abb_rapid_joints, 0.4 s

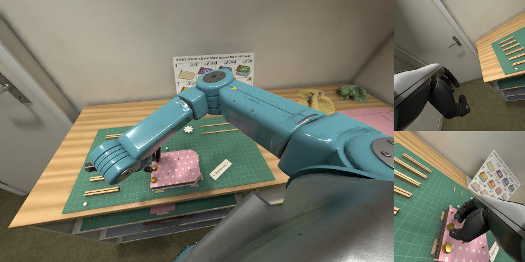R joints 91 13 -100 111 58 -113 144, 435 -74 79, 0 0 -100, 67 -74 0, 26, tips 15 26 125, 23 67 125, 7 67 126. L joints 59 109 -18 123 104 -77 26, 362 417 356, 0 0 -100, -100 0 0, 13, tips 17 -27 107, 17 -67 108, 6 -44 74. Torso joints 284. Base. Head -37 47. Camera 141 -48 519, 54 -41 -73, -60 -80 0
T_ROB_R: MoveAbsJ [91.0,13.4,-99.9,111.0,58.3,-112.5,144.4], vmax, fine, tool0;
T_ROB_R: g_MoveTo 25.7;
T_ROB_R: Set_thumb [14.8,26.4,124.6];
T_ROB_R: Set_index [23.4,67.2,125.4];
T_ROB_R: Set_middle [6.7,67.0,125.7];
T_ROB_L: MoveAbsJ [59.1,109.3,-18.4,123.2,104.0,-76.8,26.3], vmax, fine, tool0;
T_ROB_L: g_MoveTo 13.2;
T_ROB_L: Set_thumb [17.1,-26.9,106.9];
T_ROB_L: Set_index [17.3,-66.8,108.0];
T_ROB_L: Set_middle [6.3,-43.5,74.0];
Set_torso [284.2];
Set_base [0.0,0.0,0.0];
Set_head [-36.9,47.1];

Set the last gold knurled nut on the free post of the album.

T_ROB_R: MoveAbsJ [90.8,15.4,-99.8,112.9,56.8,-112.3,142.7], vmax, fine, tool0;
T_ROB_R: g_MoveTo 26.1;
T_ROB_R: Set_thumb [14.6,25.9,124.6];
T_ROB_R: Set_index [23.4,68.2,125.4];
T_ROB_R: Set_middle [6.7,68.0,125.7];
T_ROB_L: MoveAbsJ [59.1,109.3,-18.3,123.3,104.0,-76.9,26.4], vmax, fine, tool0;
T_ROB_L: Set_thumb [17.0,-27.0,106.9];
T_ROB_L: Set_index [18.2,-66.5,108.0];
T_ROB_L: Set_middle [6.3,-43.6,74.2];
